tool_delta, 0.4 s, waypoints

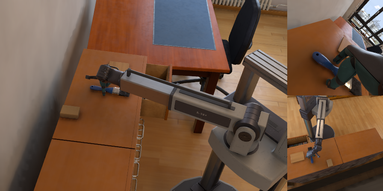R -100 1344 1421, 0 100 0, 8 0 100, 57, tips 10 1 123, 19 73 124, 4 72 122, -8 29 71, -17 31 62. Camera 1360, 6 70 71, 100 -9 0

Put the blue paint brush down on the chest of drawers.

R500500500500500500512t500504499i502516499m500518501r500500499l501500501
